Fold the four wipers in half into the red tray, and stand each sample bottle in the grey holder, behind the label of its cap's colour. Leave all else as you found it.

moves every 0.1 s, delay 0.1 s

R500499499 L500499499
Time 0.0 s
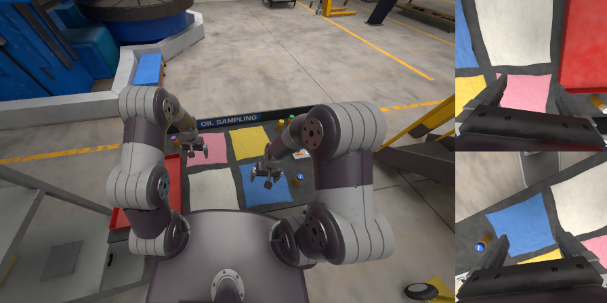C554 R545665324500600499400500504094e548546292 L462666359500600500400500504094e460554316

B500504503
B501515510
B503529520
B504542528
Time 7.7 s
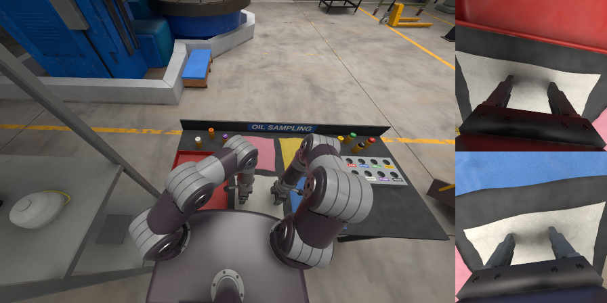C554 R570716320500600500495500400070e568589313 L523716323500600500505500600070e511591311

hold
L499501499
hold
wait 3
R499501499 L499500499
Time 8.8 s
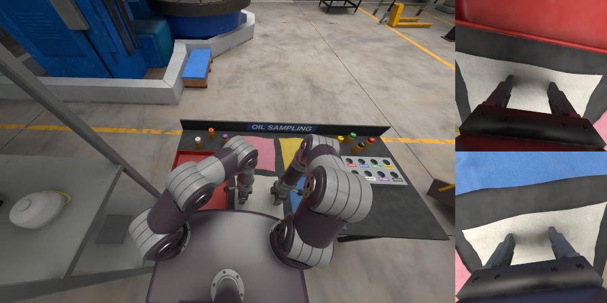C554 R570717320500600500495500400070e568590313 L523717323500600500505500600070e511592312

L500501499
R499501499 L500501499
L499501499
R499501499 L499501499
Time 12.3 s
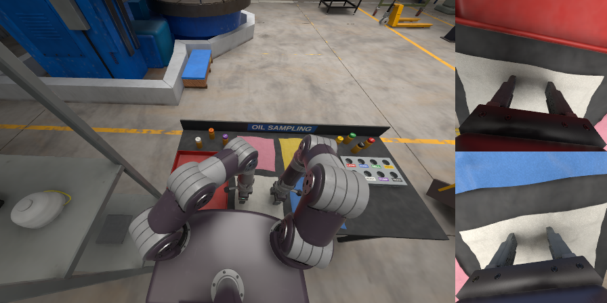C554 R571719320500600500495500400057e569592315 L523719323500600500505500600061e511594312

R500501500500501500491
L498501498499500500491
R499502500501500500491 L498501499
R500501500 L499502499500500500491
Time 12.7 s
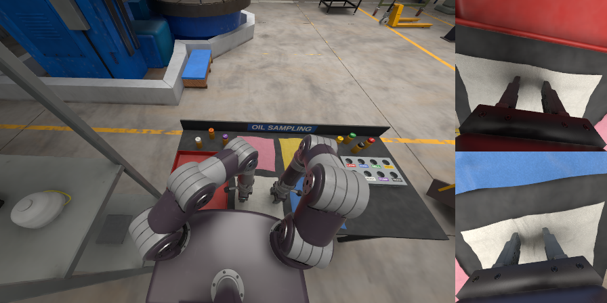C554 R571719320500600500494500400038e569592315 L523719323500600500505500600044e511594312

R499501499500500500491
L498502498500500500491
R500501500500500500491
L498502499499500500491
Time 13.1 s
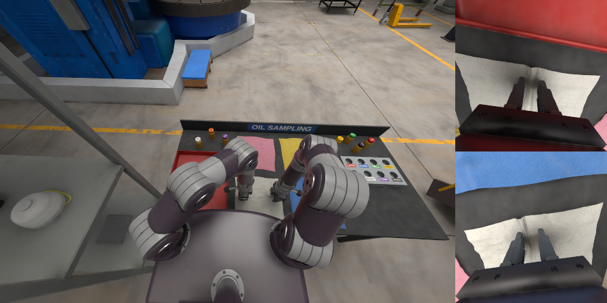C554 R571719320500600500494500400021e569592315 L523719323500600500505500600028e511594312

R499501499501500500491
L499502499500500500491
R499502499500500500495
L498501498500500500495
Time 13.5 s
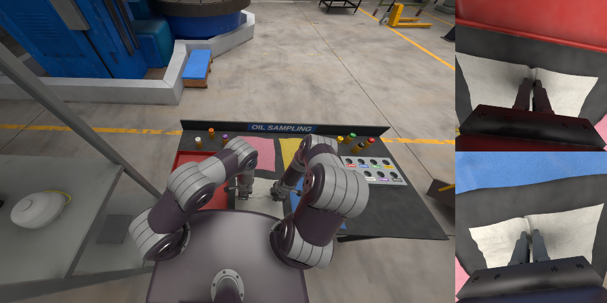C554 R571719320499600500494500400007e569592316 L523719323500600500505500600012e511594312

R499501499500500500497
L498502498499500501497
hold
L498502498500500500500
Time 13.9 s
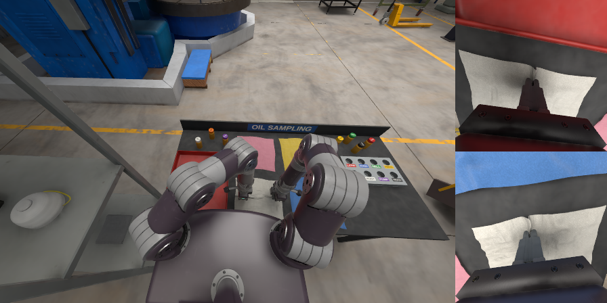C554 R571719321499600500494500400002e569592316 L523719323500600500505500600002e511594312

R499501498500500500497
hold
R499502498 L498501498
hold
R499501498 L499502498
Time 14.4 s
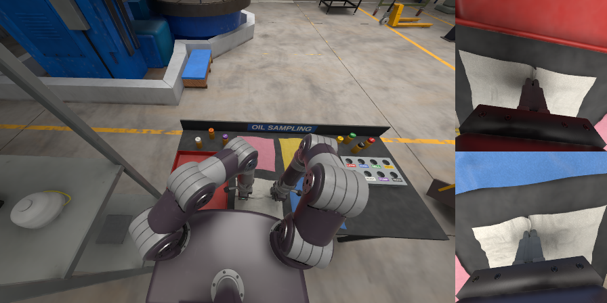C554 R571719321499600500494500400002e569592316 L523719323500600500505500600002e511594312

hold
hold
hold
hold
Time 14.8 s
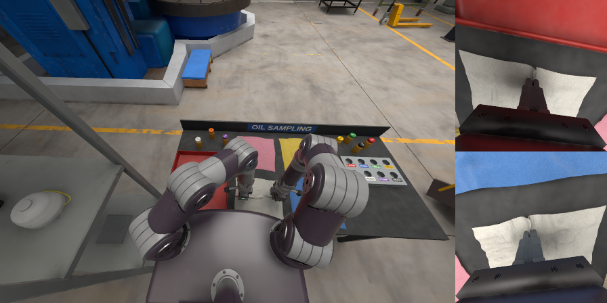C554 R571719321500600500494500400002e569592316 L523719323500600500505500600002e511594312

hold
L498501498
hold
L499502498
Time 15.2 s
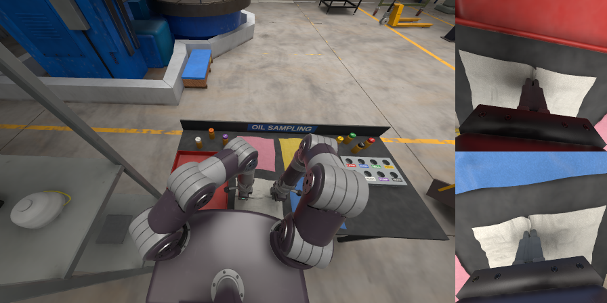C554 R571719321499600500494500400002e569592316 L523719323500600500505500600002e511594312

hold
hold
hold
R499496498 L498496498
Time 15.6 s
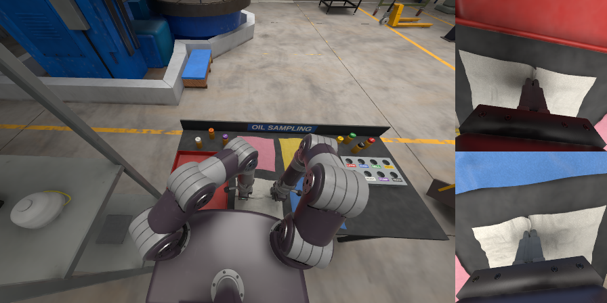C554 R571719321499600501494500400002e569592316 L523719323500600500505500600002e511594312

R499490498 L498490498
R500482499 L499483499
R499477499 L499478499
R499475500499500499500 L499475499
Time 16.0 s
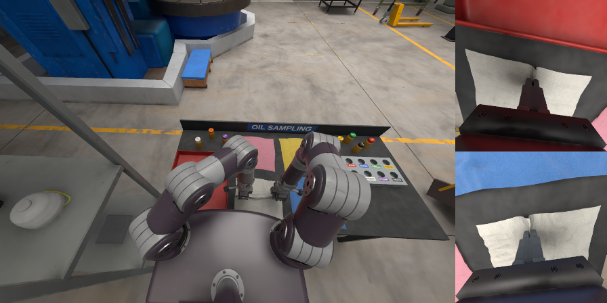C554 R570713320499600500494500400002e568586314 L523712323500600500505500600002e510588311

R500474500 L499474500
R500473499 L499474500
R499474499 L499474500
R499474500 L499475500
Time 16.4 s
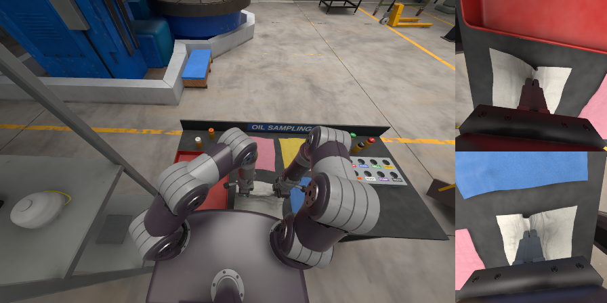C554 R571703320500600500495500400002e567575310 L523703323500600500505500600002e507578308

R499474501 L499475500
R499474501 L499474500
R499473501 L499474500
R499473501 L499474501
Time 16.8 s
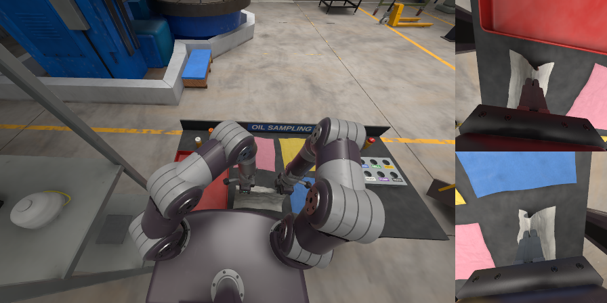C554 R571692321500600500495500400002e565565305 L523692323500600500505500600002e503569305

R499474501 L499474501
R499474502 L499474502
R500474502 L500474502
R500475502 L500475502
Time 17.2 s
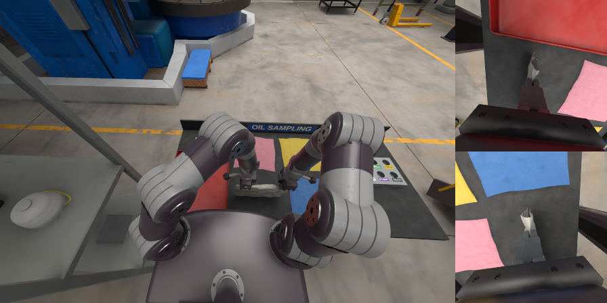C554 R571679322500600500495500400002e563556299 L523679325500600500505500600002e499560302

R499477502 L499478501
R499481502 L499482501
R499486501 L499486501
R499493500 L499492501
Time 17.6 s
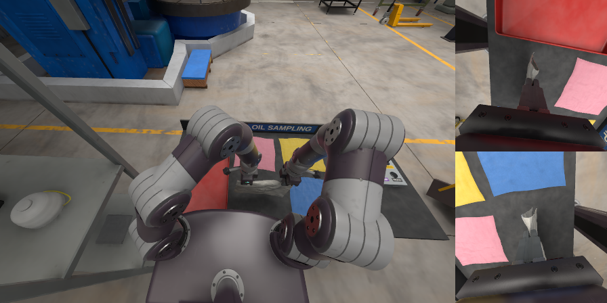C554 R571671323500600499495499400002e561551294 L523671325500600500505500600002e496555300

hold
hold
hold
hold
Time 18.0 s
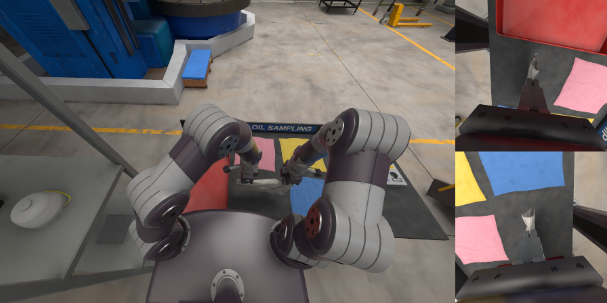C554 R571670323500600499495499400002e561551293 L523670326500600500505500600002e495555299

hold
hold
hold
L499499498
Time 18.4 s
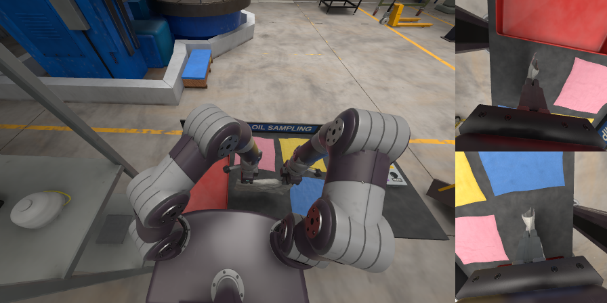C554 R571670323500600499495499400002e561551293 L523670326500600500505500600002e496555299

hold
hold
hold
hold
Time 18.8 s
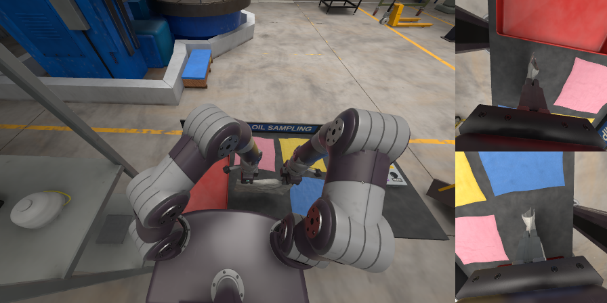C554 R571670323500600499495499400002e561551293 L523670325500600500505500600002e495555299

hold
hold
hold
hold
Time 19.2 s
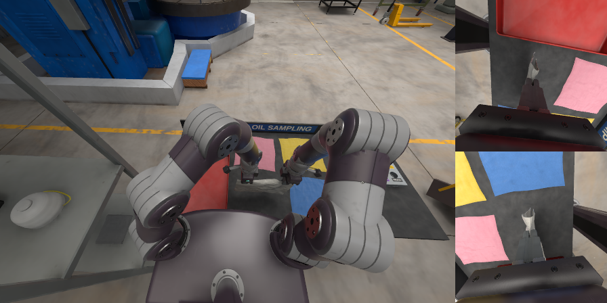C554 R571670323500600499495499400002e561551293 L523670325500600500505500600002e495555299

hold
hold
R493498503 L493498503
R486497507501500500500 L486497508
R479496511 L479497512501500499500
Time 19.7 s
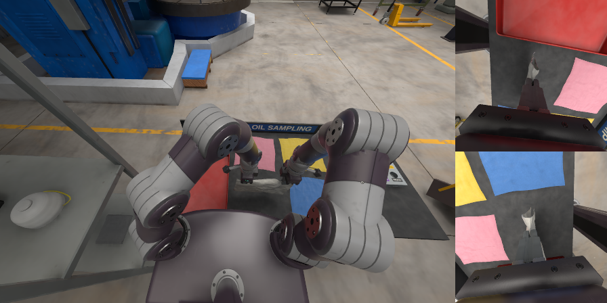C554 R568670325500600500495500400002e559551294 L520670327500600500505500600002e493554300

R474495514502500500500 L475496514502500499500
R471495516 L472496516502500499500
R471495516502500501500 L471496517502500499500
R470496517502500501500 L471496518
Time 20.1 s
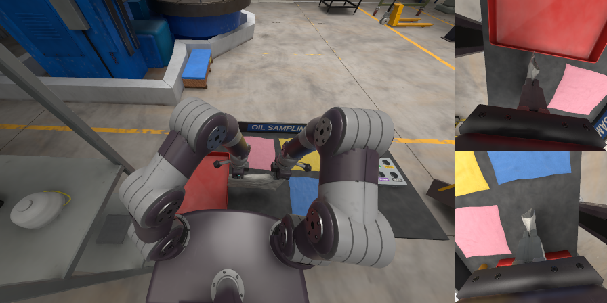C554 R559669331501600501495501400002e554551296 L511669333502600502505498600002e486552303

R470496517502500501500 L471497518502500500500
R471497518503500501500 L471497518
R470497518 L472497518502500500500
R470498517502500500500 L472498518503500500500
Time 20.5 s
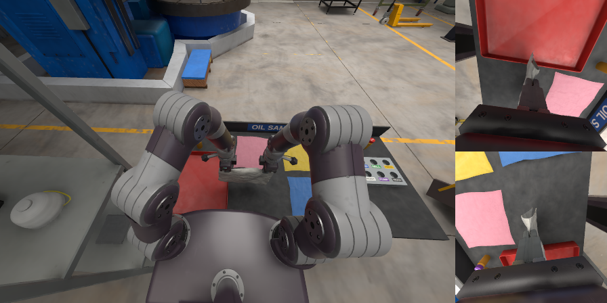C554 R545667339501600504495505400002e548552299 L497667342503600504505496600002e479552306

R470498517503500500500 L471499518503500501500
R471499518 L471499518503500501500
R471499518503500501500 L471499518
R470499518503500501500 L471499519503500500500
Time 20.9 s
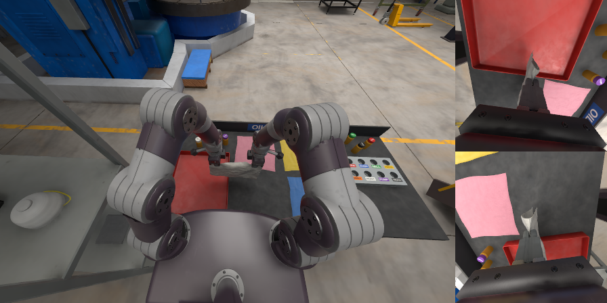C554 R532667347501600508494508400002e541554302 L485667350503600507506493600002e472552310

R469499518503500501500 L471499519503500501500
R469500518503500500500 L470500518503499501500
R469500518503500500500 L469501518503499501500
R469500517503500501500 L469501519503500502500
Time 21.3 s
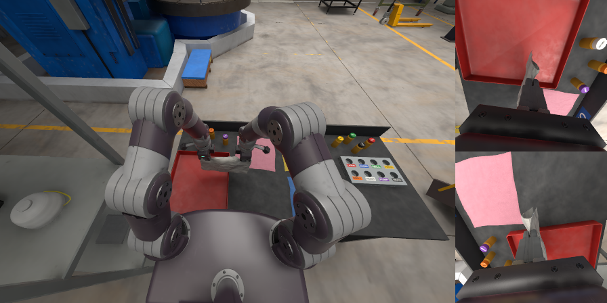C554 R521667355501599511494511401002e534558306 L473668357503599510505489599002e465553313

R470500517503499501500 L470500519503500502500
R471501518503499500500 L471501519504500502500
R471501519503500500500 L472501519504500502500
R472502519504500500500 L473501519504500502500
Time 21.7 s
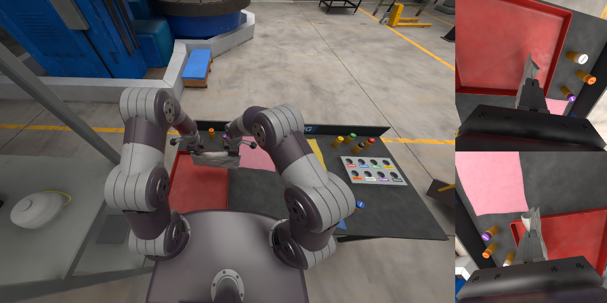C554 R508668363501599515495515401002e527563310 L460668366501599515505485599002e458556316

R474502518504500501500 L474502519503500501500
R476502518503500501500 L476502520503500501500
R477502520503500500500 L478502520504500502500
R480505521504500500500 L480505520504500502500
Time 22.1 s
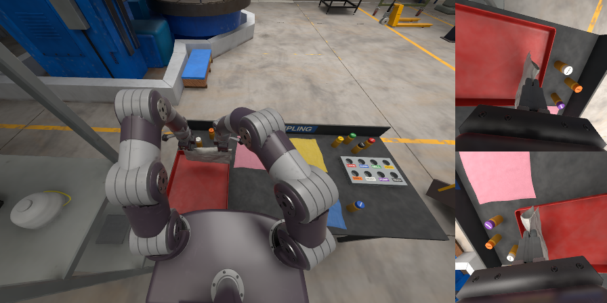C554 R495669373502598519495519402002e521570314 L448670375499598519506481598002e453559320

R482508520504500500500 L482508521504500502500
R485512520504500501500 L485512521504500502500
R487516518504500501500 L487515519504500501500
R490515515 L491515515503500501500
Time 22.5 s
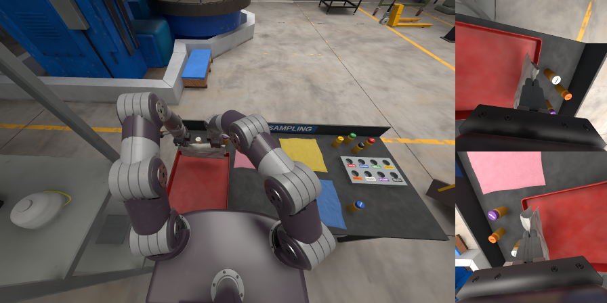C554 R488674380502597523495523403002e516580318 L441674383497597523506477597002e449567326

R494512512503500500500 L493512511502500501500
R498506506 L497505506502500501500
L500500501
hold
